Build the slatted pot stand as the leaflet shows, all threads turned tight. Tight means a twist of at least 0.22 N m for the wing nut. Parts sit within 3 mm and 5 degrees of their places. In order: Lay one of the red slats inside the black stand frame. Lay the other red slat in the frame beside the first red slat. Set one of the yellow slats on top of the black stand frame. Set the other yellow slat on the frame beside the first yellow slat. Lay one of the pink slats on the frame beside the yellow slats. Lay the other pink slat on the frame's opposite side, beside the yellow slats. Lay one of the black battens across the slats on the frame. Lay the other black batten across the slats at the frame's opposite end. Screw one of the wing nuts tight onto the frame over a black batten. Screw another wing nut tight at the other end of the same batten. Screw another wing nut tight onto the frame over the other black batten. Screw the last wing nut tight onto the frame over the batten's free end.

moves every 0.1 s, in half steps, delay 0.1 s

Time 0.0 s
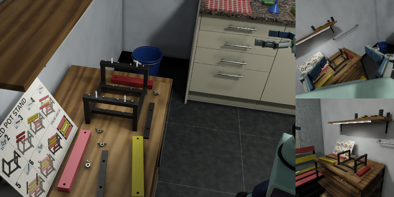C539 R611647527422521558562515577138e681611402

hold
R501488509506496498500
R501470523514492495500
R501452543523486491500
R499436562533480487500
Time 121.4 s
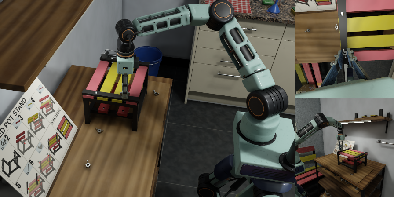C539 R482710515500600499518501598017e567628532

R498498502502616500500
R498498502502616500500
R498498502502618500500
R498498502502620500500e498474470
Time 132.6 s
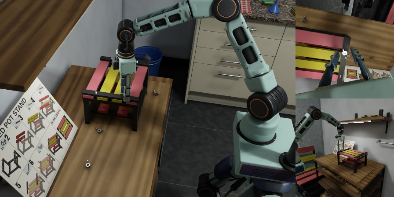C539 R483711515500600499526499403046e566613513

R498496500500460500500
R498494500500420500500
R498496502500400500500
R500500502500398500500
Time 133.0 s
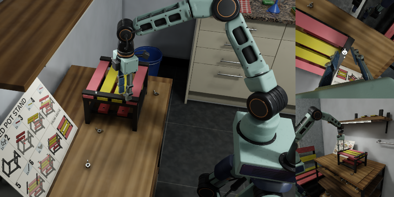C539 R482710515500600499569499428046e566615516

R500500500500398500500
R500500500500396500500e502522532
R500500500500398500500
R498502500500398500500
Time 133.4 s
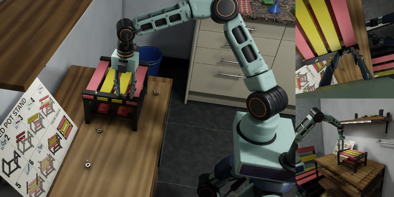C539 R482710516500600499600499497046e567619523

R498500500500396500500
R500500500500396500500
R500500500500398502500e502526532
R500502500500398502500
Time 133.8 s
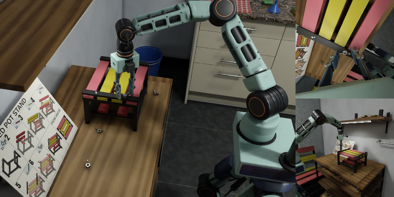C539 R482710515500600499572500569046e567624529

R500502500500398500500
R500502498500396500500
R500500498500398500500
R500500500500402500500
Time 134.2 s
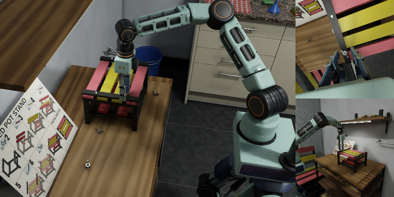C539 R482710515500600499502501600046e567630534

R500500500500438500500
R500500500500476500500
hold
hold
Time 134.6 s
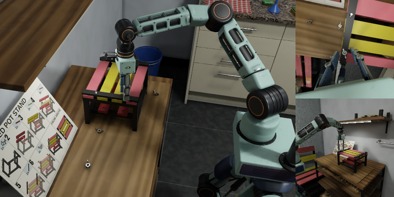C539 R482710515500600499474501597046e567632536

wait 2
R500502498
R500504498
R500504500
hold
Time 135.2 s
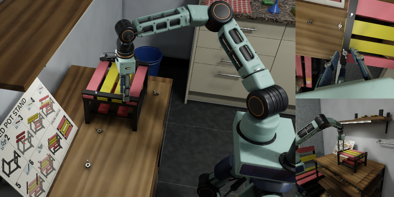C539 R482711515500600499474501597046e567632536

hold
hold
R500500500500500500462
hold
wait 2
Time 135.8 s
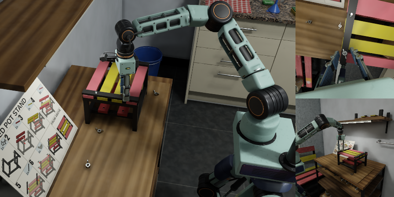C539 R482711515500600499474501597034e567632536

hold
hold
hold
hold
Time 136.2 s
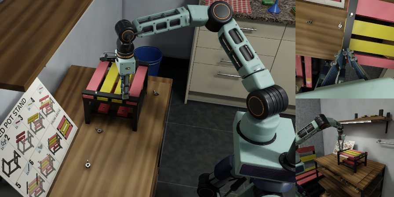C539 R482711515500600499474501597017e567632536

R500498500500516500500e498502500
R500498500500550500500
R500498500500576500500
R500498500500582500500
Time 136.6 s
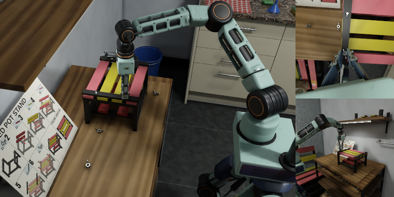C539 R482711515500600499499501600017e567630534

R500498500500582500500
R500498500500584500500
R500498500500584500500
R500498500500582500500
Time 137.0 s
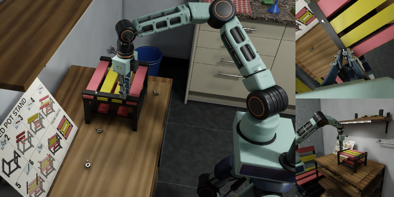C539 R482711515500600499559500581017e567625529

R500498500500576500500e498486484
R500498500500564500500
R500498500500552500500
R500498498500550500500
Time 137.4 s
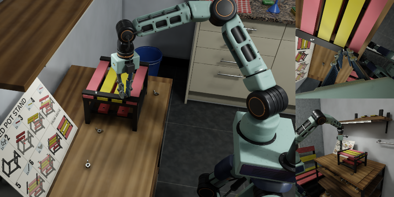C539 R482711516500600499592500539017e567622526

R500498498500550500500
R500498498500550500500
R500498498500552500500
R500498498500550500500
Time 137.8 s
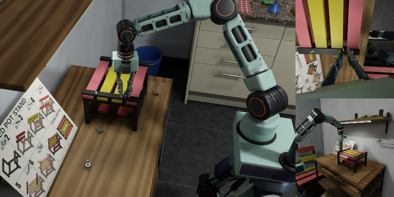C539 R482711516500600499600500502017e567619523

R500498498500544500500
R498498498500530500500
R498498500500522500500
R498498500500518500500
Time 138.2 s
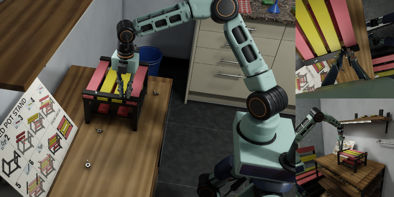C539 R482711515500600499597499474017e567618520

R500498500500516500500
R500498500500516500500
R500498500500522500500
R500498500500536500500
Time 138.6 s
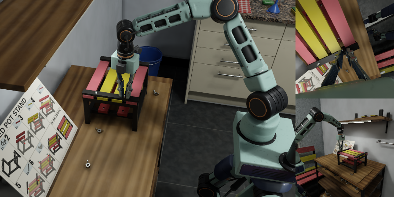C539 R482711515501600499592499461016e566617519

R500498500500546500500
R500496502500550500500
R500496500500546500500
R500496500500532500500
